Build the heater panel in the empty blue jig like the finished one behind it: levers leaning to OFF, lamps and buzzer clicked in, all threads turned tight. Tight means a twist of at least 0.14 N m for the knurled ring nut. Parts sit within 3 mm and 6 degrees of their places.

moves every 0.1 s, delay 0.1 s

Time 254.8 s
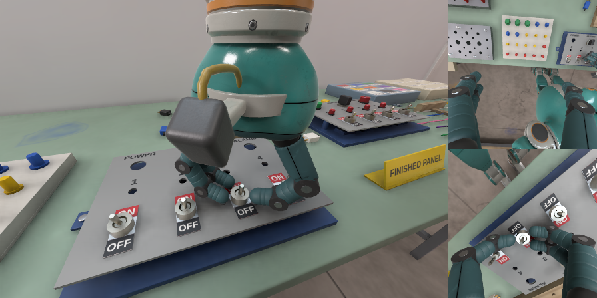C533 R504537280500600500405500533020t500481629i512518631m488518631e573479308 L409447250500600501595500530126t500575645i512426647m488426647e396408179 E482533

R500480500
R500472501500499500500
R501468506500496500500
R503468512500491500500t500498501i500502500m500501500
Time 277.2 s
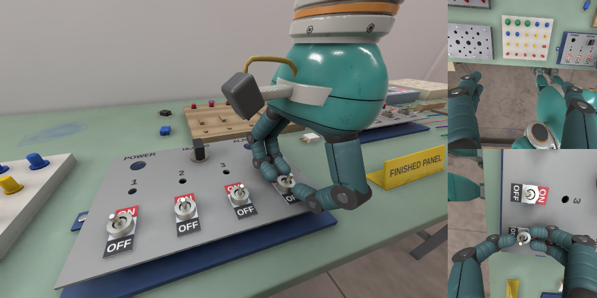C533 R519537284500600500436500577019t500482629i512518630m488518631e590485302 L409448250500600501595500530126t500575645i512426647m488426647e396408179 E482533

R500500500501441500500
R500500500500441499500
R500500501500440499500
R500500501500440500500
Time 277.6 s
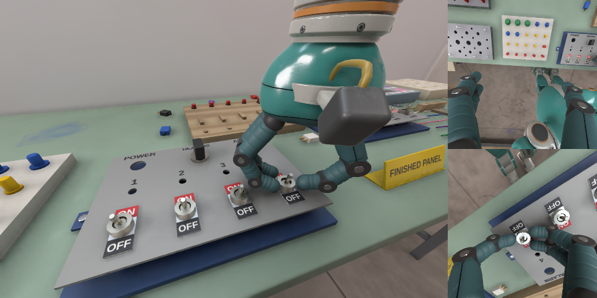C533 R519537284500600500400500498019t500482629i512518630m488518631e590482303 L408448250500600501595500530126t500575645i512426647m488426647e396408179 E482533

R500500501500440500500
R500500500500441499500
R500500500500441499500
R499500501500441500500
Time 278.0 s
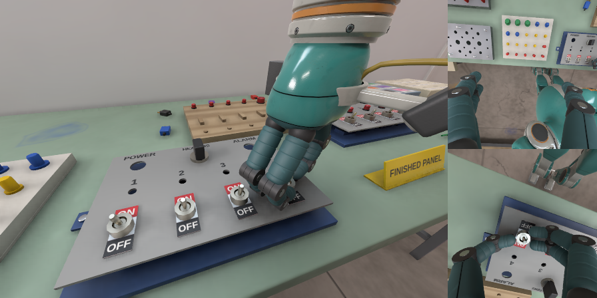C533 R518537284500600500439500421019t500482629i512518630m488518631e590479304 L408448250500600501595500530126t500575645i512426647m488426647e396408179 E482533

R500500501500440500500
R500500500501440500500
R499500500501440500500
R499500500500441499500
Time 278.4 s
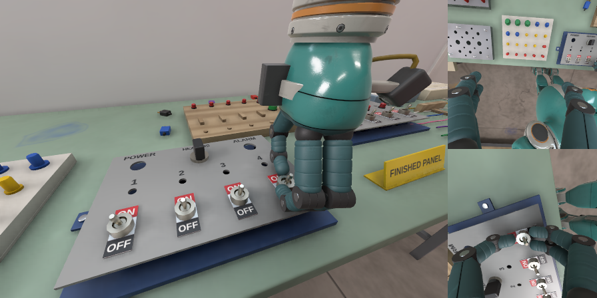C533 R518537285500600500524500403019t500482629i512518630m488518631e590477304 L409448250500600501595500530126t500575645i512426647m488426647e396408179 E482533

R499499500500441499500
R499500500500441500500
R500500499500441500500
R500500499500441500500
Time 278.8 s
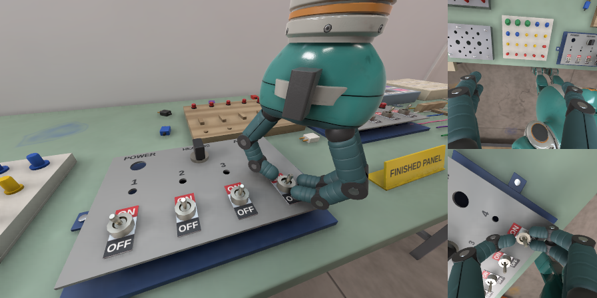C533 R518537284500600500591500458019t500482629i512518630m488518631e590474305 L409448250500600501595500530126t500575645i512426647m488426647e396408179 E482533

R500500500500449500500
R500500500500462500500
R500500500500478500500
R500500500500492500500
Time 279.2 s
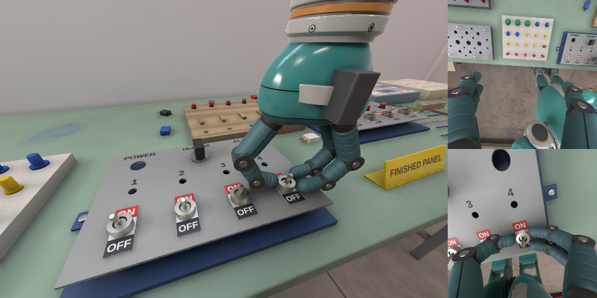C533 R518537284500600500599500515019t500482629i512518630m488518631e589473305 L409448250500600501595500530126t500575645i512426647m488426647e396408179 E482533

hold
hold
Rt500505500i500495500m500495500
hold
Ri500495500m500495500
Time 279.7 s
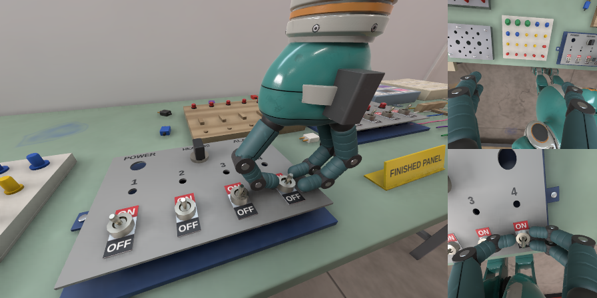C533 R518537284500600500599500517015t500484630i512516631m488516631e589473305 L409448250500600501595500530126t500575645i512426647m488426647e396408179 E482533

Rt500498500i500495500m500495500
Ri500495500m500499500
Rt500501499i500500499m500499499
Rt500505498i500500499m500499499
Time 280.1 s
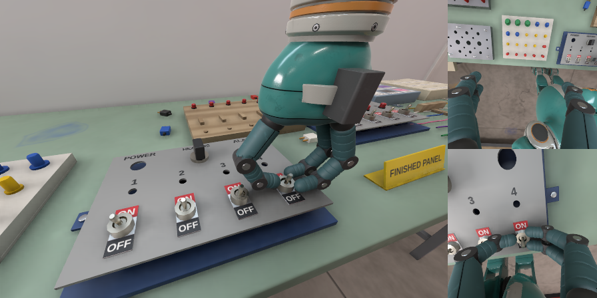C533 R518537284500600500599500517013t500482630i512511631m488513631e590473305 L409448250500600501595500530126t500575645i512426647m488426647e396408179 E482533

Rm500498499
R500501499500505500500t500505498i500498499m500497499
R500501500500518500500i500497499e499498501
R500500500500532500500m500496498
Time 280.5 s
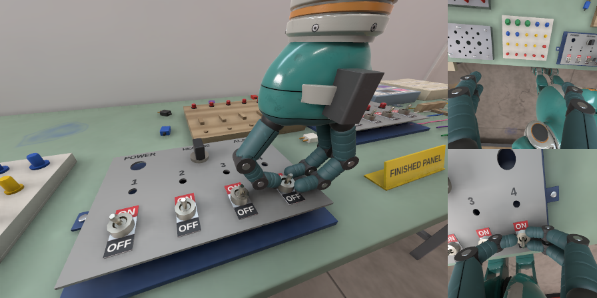C533 R518537284500600500599500510011t500485629i512512630m488514631e589472305 L409448250500600501595500530126t500575645i512426647m488426647e396408179 E482533

R501500500500547500500
R501501500500556500500
R501501500500559500500
R501501501500559501500i500497498
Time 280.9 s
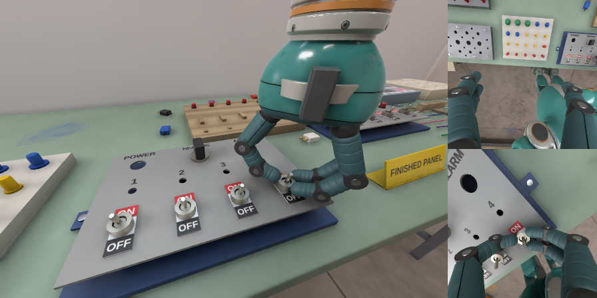C533 R518537284500600500581500442011t500485629i512512631m488514631e590474305 L409447250500600501595500530126t500575645i512426647m488426647e396408179 E482533

R501500501500560501500t500505498i500496498m500495498
R501500501500559500500
R501501500500559500500m500495497
R501501500500560501500
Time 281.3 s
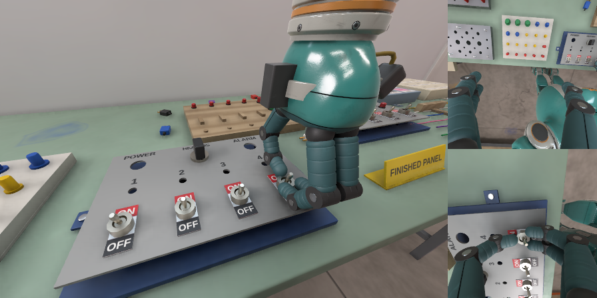C533 R518537285500600500505500400011t500485629i512512631m488514631e590477304 L408447250500600501595500530126t500575645i512426647m488426647e396408179 E482533

R501501500500560501500
R501500500500560500500
R501500500500559500500e501504499
R501501500500559501500
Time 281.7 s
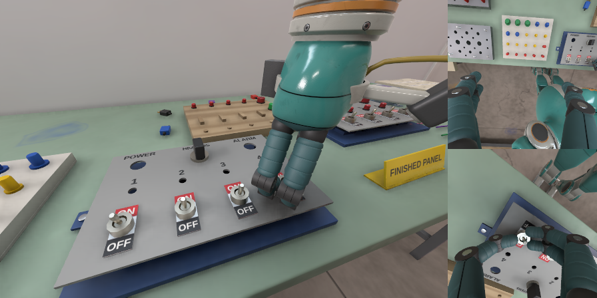C533 R519537284500600500425501434011t500485629i512512631m488514631e590480304 L408447250500600501595500530126t500575645i512426647m488426647e396408179 E482533

R501500500500559501500
R501500500499560501500
R500501500499560500500
R500500500500560500500
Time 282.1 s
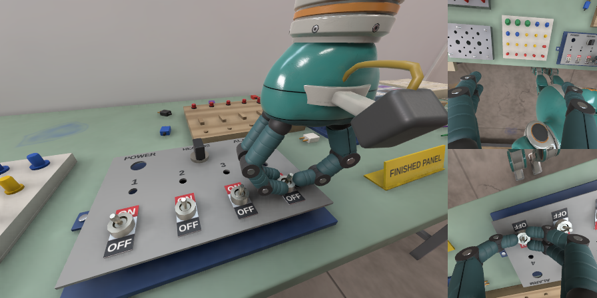C533 R519537284500600500401500517011t500485629i512513631m488514631e590483303 L408448251500600501595500530126t500575645i512426647m488426647e396408179 E482533

R501500500500560500500
R500500500500560500500
R500500500500560500500e499505499
R500500500500559501500
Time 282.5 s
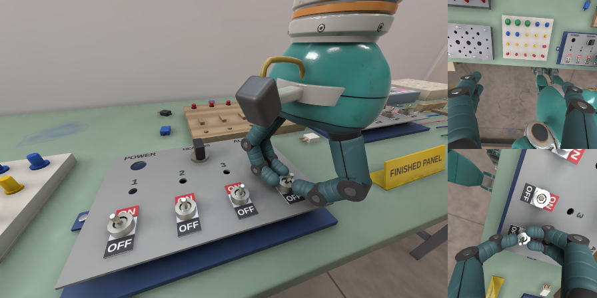C533 R518537284500600500452500588011t500485629i512513631m488514631e590487302 L409448250500600501595500530126t500575645i512426647m488426647e396408179 E482533

R500500500500559501500
R500500500500559500500
R500500500500560500500
R500500500500555500500
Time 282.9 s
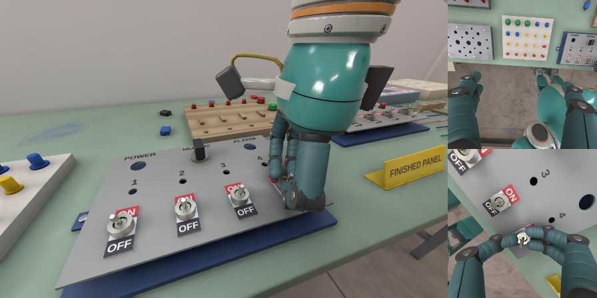C533 R518537284500600500538500592011t500485629i512513631m488514631e589491301 L408448250500600501595500530126t500575645i512426647m488426647e396408179 E482533

R501500500500545500500
R501500500500531500500t500502499i500497498m500496498
R501500499500516500500t500501500i500499500m500499500
Rt500499500i500502500m500502500
